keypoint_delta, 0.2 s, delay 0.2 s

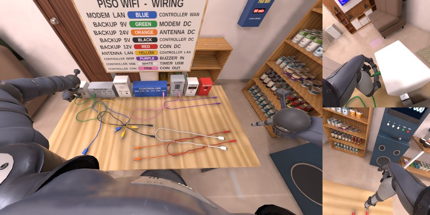R 500 461 224, 4 94 34, 99 0 -13, 72, tips 15 -12 123, 15 106 124, 6 43 74, -10 40 66, -21 39 60. L -599 588 503, -1 99 17, 100 0 8, 0, tips 17 -35 106, 21 -56 108, 6 -45 62, -10 -43 56, -22 -42 51. Base. Head 13 54. Camera 624, 0 81 58, 100 0 0

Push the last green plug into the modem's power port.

R500500500504500500495500501t500500500i500500500m500500500r500500500l500500500 L502500493500500501500500501t502490495i500511493m500501500r500500500l501501501 B500500500
